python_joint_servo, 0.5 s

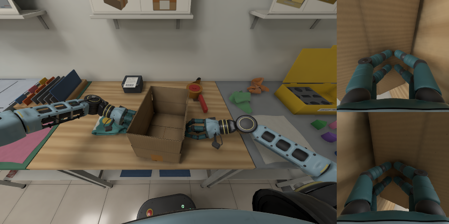R joints -18 65 -2 128 112 -43 -62, 389 -141 71, 28 87 -41, 14 39 91, 4, tips 19 -10 131, 19 10 131, -19 9 131, -19 -10 131. L joints 91 43 -117 82 -11 64 73, 457 71 72, -30 -86 -41, 12 40 -91, 4, tips 19 11 131, 19 -9 131, -19 -10 131, -19 11 131. Torso joints 636. Base. Head -9 49. Camera 130 -12 513, 65 -10 -75, -15 -99 0
right.servo_j([-0.317, 1.129, -0.031, 2.232, 1.958, -0.750, -1.081])
right.gripper.move(0.004)
right.move_thumb(0.019, -0.010, 0.131)
right.move_index(0.019, 0.010, 0.131)
right.move_middle(-0.019, 0.009, 0.131)
right.move_ring(-0.019, -0.010, 0.131)
left.servo_j([1.588, 0.758, -2.040, 1.437, -0.198, 1.113, 1.271])
left.gripper.move(0.004)
left.move_thumb(0.019, 0.011, 0.131)
left.move_index(0.019, -0.009, 0.131)
left.move_middle(-0.019, -0.010, 0.131)
left.move_ring(-0.019, 0.011, 0.131)
torso.move(0.636)
base.move(0.000, 0.000, 0.000)
head.move(-0.151, 0.851)

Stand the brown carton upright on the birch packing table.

right.servo_j([-0.305, 1.120, -0.075, 2.229, 1.916, -0.728, -1.092])
right.gripper.move(0.009)
right.move_index(0.019, 0.015, 0.133)
right.move_middle(-0.019, 0.027, 0.136)
right.move_ring(-0.019, -0.011, 0.131)
left.servo_j([1.566, 0.752, -2.039, 1.441, -0.205, 1.082, 1.248])
left.gripper.move(0.022)
left.move_index(0.019, -0.028, 0.135)
left.move_middle(-0.019, -0.013, 0.133)
